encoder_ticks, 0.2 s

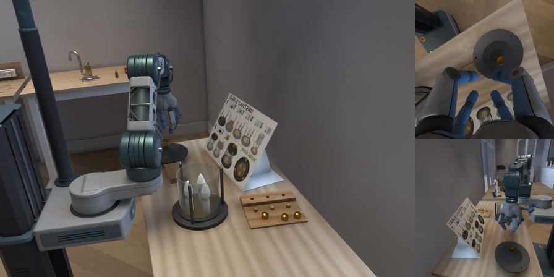R joints -3 -75 30 80 -1 70 56, 316 441 185, 0 0 -100, 92 39 -1, 45, tips 0 -32 158, 32 0 158, 0 32 157, -33 0 158. Torso joints 591. Base. Camera 307 -974 785, 12 90 -43, 99 -15 -5
2013,1196,2388,2963,2041,2845,2681,45,0,-32,158,32,0,158,0,32,157,-33,0,158,591,0,0,2048

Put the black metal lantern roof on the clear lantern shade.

1941,1245,2463,2886,2057,2845,2524,43,0,-31,158,31,0,158,0,31,158,-32,0,158,591,0,0,2048
